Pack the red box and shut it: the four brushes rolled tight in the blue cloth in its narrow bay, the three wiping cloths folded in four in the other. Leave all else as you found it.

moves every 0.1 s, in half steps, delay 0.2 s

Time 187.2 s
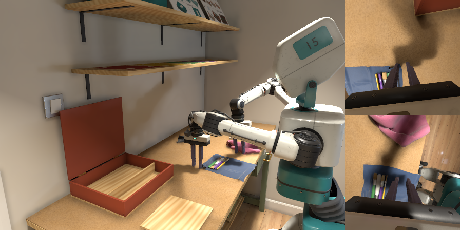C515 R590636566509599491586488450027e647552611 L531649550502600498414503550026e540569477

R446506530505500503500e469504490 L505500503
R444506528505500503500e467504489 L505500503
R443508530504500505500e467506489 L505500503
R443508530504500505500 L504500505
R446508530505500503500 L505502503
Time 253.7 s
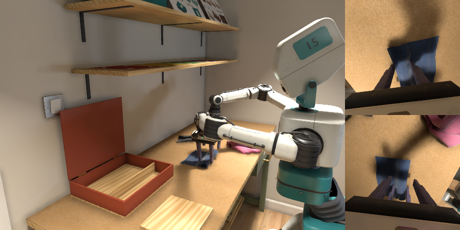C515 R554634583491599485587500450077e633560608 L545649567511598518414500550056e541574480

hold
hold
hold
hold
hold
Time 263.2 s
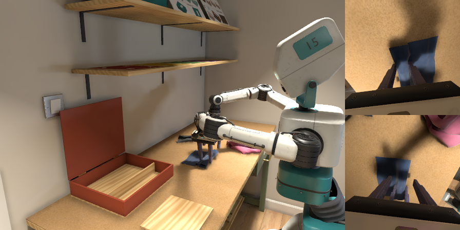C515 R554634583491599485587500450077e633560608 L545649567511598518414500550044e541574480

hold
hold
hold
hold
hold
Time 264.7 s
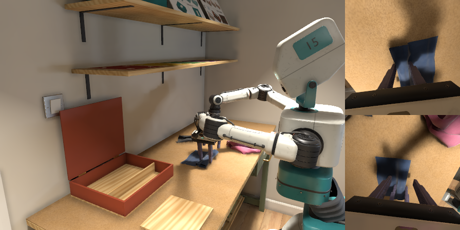C515 R554634583491599485587500450077e633560608 L545649567511598518414500550044e541574480

hold
hold
hold
L500500500500500500497
hold
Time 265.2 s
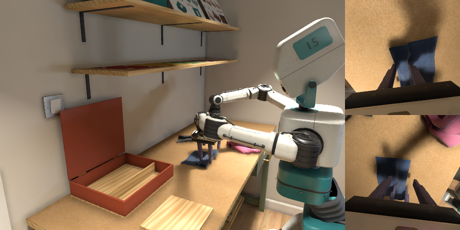C515 R554634583491599485587500450077e633560608 L545649567511598518414500550044e541574480

hold
L500500500500500500497
hold
hold
L500500500500500500497
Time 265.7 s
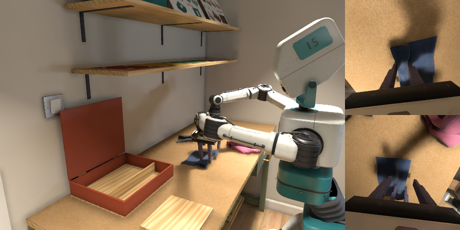C515 R554634583491599485587500450077e633560608 L545649567511598518414500550038e541574480

hold
L500500500500500500497
hold
hold
hold
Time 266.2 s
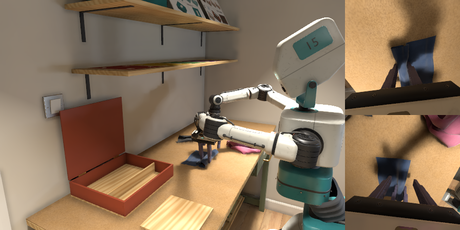C515 R554634583491599485587500450077e633560608 L545649567511598518414500550032e541574480

hold
hold
hold
hold
hold
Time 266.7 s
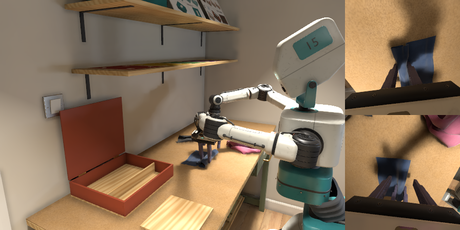C515 R554634583491599485587500450077e633560608 L545649567511598518414500550032e541574480

hold
hold
hold
hold
hold
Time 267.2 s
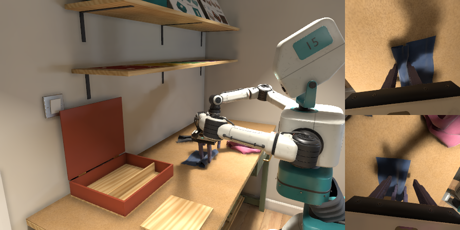C515 R554634583491599485587500450077e633560608 L545649567511598518414500550032e541574480

hold
L500502500500500500497
hold
hold
L500500500500500500497
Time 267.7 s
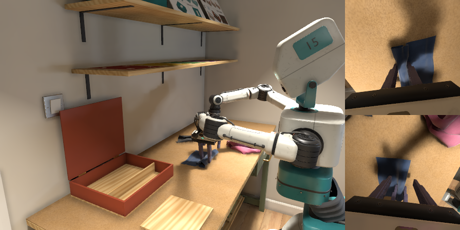C515 R554634583491599485587500450077e633560608 L545649567511598518414500550031e541574480

hold
hold
L500502500500500500497
hold
L500502500500500500497
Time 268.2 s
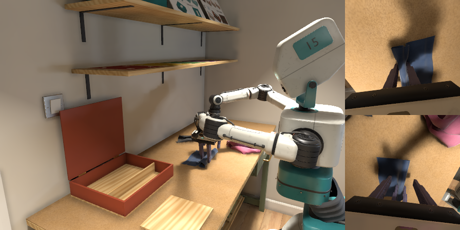C515 R554634583491599485587500450077e633560608 L545649567511598518414500550026e541574480

hold
L500500500500500500497
hold
hold
L500502500500500500497
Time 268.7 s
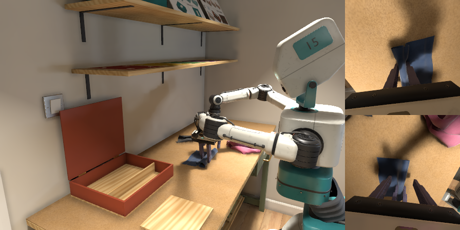C515 R554634583491599485587500450077e633560608 L545649567511598518414500550025e540574480

hold
hold
hold
hold
R499494502 L497492501
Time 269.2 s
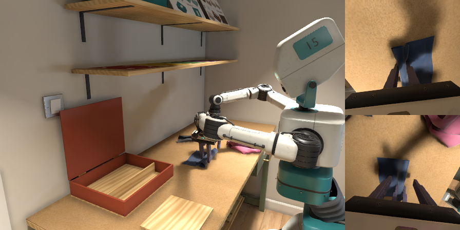C515 R554634583491599485587500450077e633560608 L545649567511598518414500550025e540574480

R499486502 L497482501
R499476502 L497468501500500500497
R497470501499500502500 L496460502501498503497
R494468501 L493458503505498510500
R495468504 L492462505510500518497e496460483
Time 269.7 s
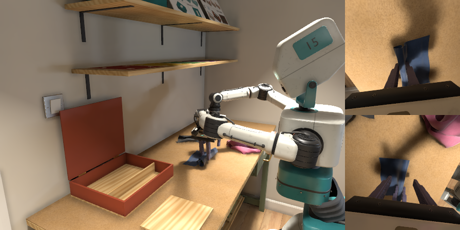C515 R554630583491599485587500450077e634559608 L545644567511598518413500550023e541573480

R494468501 L492466505512500522497
R494468501 L492468505512500522500
R492470502e492484490 L491470504512500522497
Re495486492 L493480503
R499496502 L499494502502500504500
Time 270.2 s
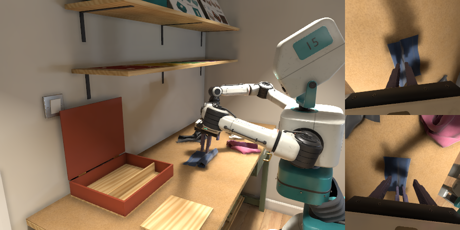C515 R553621583491598485587501450077e633556607 L543634568493596528415480549014e540563475

hold
hold
hold
R502500504 L503504499495500497513
R506500509497500501500 L506508499488498493537
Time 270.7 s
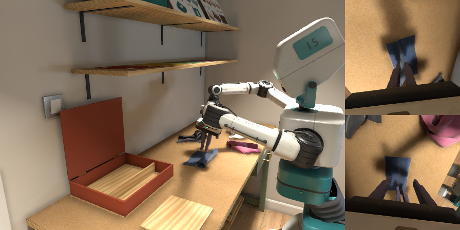C515 R552620584491598485587501450077e633555606 L542633568489595530416475548014e540561474

R509500515494500501500 L508514498480498490500
R512502519493500503500 L511520498475498487540
R512502519495500504500 L512524503474500488540
R513502517495500504500 L514528509476500489539
R509506513496500502500 L512532507483500494500
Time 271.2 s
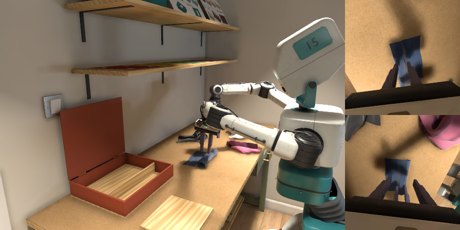C515 R554620587489598481586500450077e636556608 L544636568498599514414491550042e544564482

R506516506 L507536504492498497500
R504522500 L500536500497498501500
R504524498 L500536500
R503520499 L502530501
R503514499 L500522500
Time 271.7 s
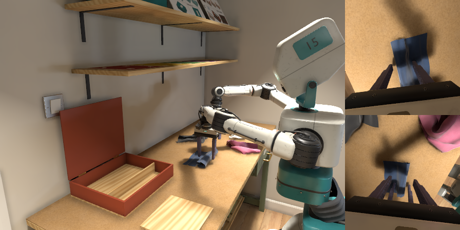C515 R556624589488597479587500450077e639559610 L546645569502600503413500550070e551571492

L498510499
R500502500
hold
hold
L500500500500500500496
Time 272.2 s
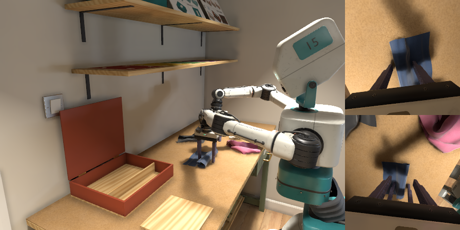C515 R557626589488597479586500450077e640560611 L546649569501600503413500550070e551574492

hold
L500500500500500500496
L500500500500500500496
L500500500500500500496
hold
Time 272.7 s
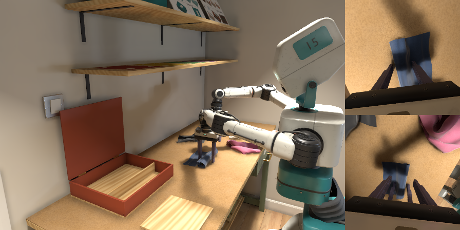C515 R557626589488597479586500450077e640560611 L546649569501600503413500550066e551574492

hold
hold
L500500500500500500496
hold
L500500500500500500496
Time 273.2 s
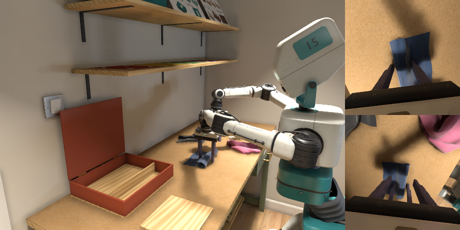C515 R557626589488597479586500450077e640560611 L546649569501600503413500550058e551574492

hold
L500500500500500500496
hold
L500500500500500500496
L500502500
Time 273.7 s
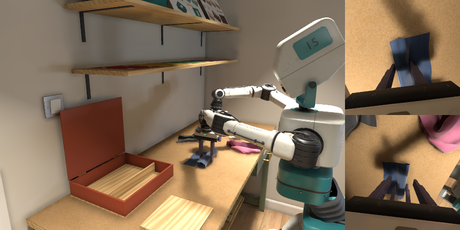C515 R557626589488597479586500450077e640560611 L546649569501600503413500550050e551574492

L500502500500500500496
L500504500
L500502500500500500496
L500502500
L500502500500500500496
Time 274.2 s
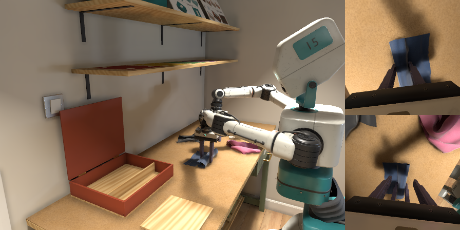C515 R557626589488597479586500450077e640560611 L546650569501600503413500550038e551574492

hold
L500502500500500500496
hold
L502502501500500500496
hold
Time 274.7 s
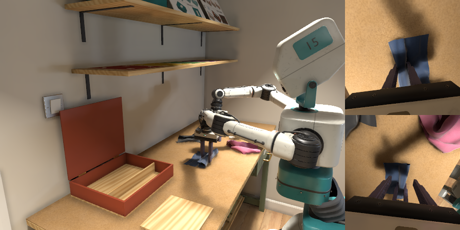C515 R557626589488597479586500450077e640560611 L546650569501600503413499550030e551574492

L500500500500502500497
hold
hold
L500500500500498500497
hold
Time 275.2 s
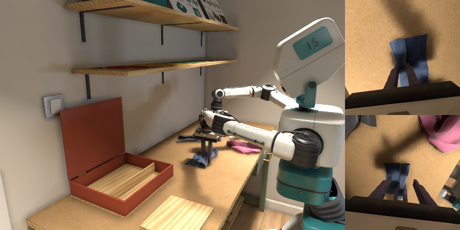C515 R557626589488597479586500450077e640560611 L546650569501600503414499550024e551574492

hold
L499500502500500500496
hold
L500500500500502500496
Le502492501
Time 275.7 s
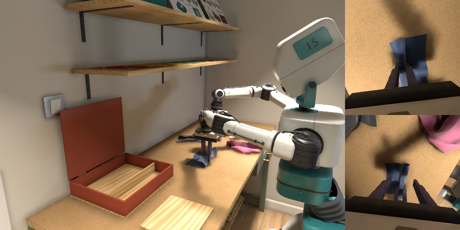C515 R557626589488597479586500450077e640560611 L546650569501600503413499550020e551574492

hold
hold
hold
hold
hold
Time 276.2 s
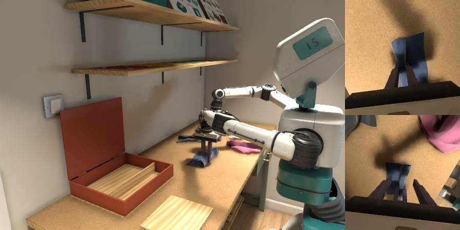C515 R557626589488597479586500450077e640560611 L546650569501600503414499550021e551573493

L500502500
hold
hold
hold
hold
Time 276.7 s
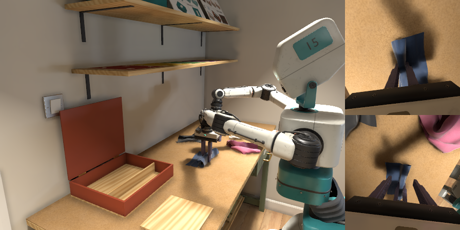C515 R557626589488597479586500450077e640560611 L546650569501600503414499550021e551573493

hold
hold
hold
hold
hold
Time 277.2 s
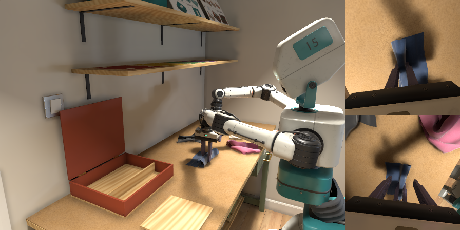C515 R557626589488597479586500450077e640560611 L546650569501600503414499550021e551573493

hold
hold
hold
hold
hold
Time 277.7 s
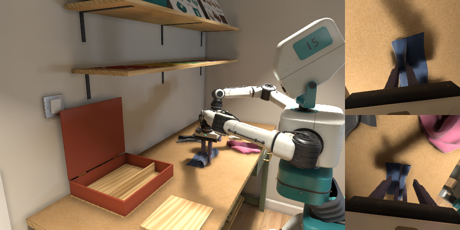C515 R557626589488597479586500450077e640560611 L546650569501600503414499550021e551573493

hold
hold
hold
hold
hold
